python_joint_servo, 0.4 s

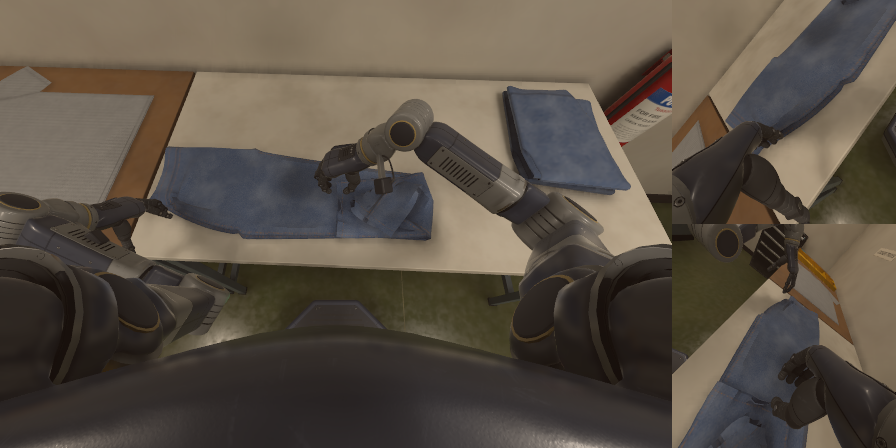R joints 37 54 -81 99 71 -69 -27, 418 -6 932, 0 1 -100, 16 99 1, 28, tips 16 28 123, 21 70 125, 4 73 124, -13 75 122, -27 77 109. L joints 44 21 19 96 23 -111 -75, 326 460 879, -14 5 -99, -91 38 15, 96, tips 15 12 123, 21 -106 124, 4 -106 125, -13 -107 122, -28 -104 102. Torso joints 621. Base. Head 0 66. Camera 93 1 1459, 40 0 -91, 0 -100 0
right.servo_j([0.644, 0.945, -1.416, 1.732, 1.244, -1.198, -0.466])
right.gripper.move(0.028)
right.move_thumb(0.016, 0.028, 0.123)
right.move_index(0.021, 0.070, 0.125)
right.move_middle(0.004, 0.073, 0.124)
right.move_ring(-0.013, 0.075, 0.122)
right.move_little(-0.027, 0.077, 0.109)
left.servo_j([0.765, 0.361, 0.336, 1.679, 0.403, -1.945, -1.307])
left.gripper.move(0.096)
left.move_thumb(0.015, 0.012, 0.123)
left.move_index(0.021, -0.106, 0.124)
left.move_middle(0.004, -0.106, 0.125)
left.move_ring(-0.013, -0.107, 0.122)
left.move_little(-0.028, -0.104, 0.102)
torso.move(0.621)
base.move(0.000, 0.000, 0.000)
head.move(0.000, 1.152)

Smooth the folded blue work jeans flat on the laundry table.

right.servo_j([0.791, 0.898, -1.468, 1.838, 1.145, -1.197, -0.347])
right.gripper.move(0.039)
right.move_thumb(0.015, 0.019, 0.124)
right.move_index(0.021, 0.074, 0.125)
left.move_thumb(0.016, 0.013, 0.123)
left.move_middle(0.004, -0.106, 0.126)
left.move_little(-0.028, -0.105, 0.102)
